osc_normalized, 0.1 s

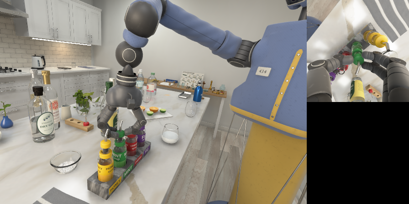R 829 -91 154, 5 -6 -100, 99 -14 6, 19, tips 0 -22 158, 15 19 160, -15 20 160. Base. Camera 967 364 423, -46 -84 -29, -88 46 9

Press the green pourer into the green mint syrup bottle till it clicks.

[-0.001, 0.002, -0.021, 0.000, 0.000, 0.000, 0.95, 0.000, 0.003, -0.009, 0.000, 0.013, 0.010, 0.000, 0.000, 0.000, 0.000, 0.000, 0.000]
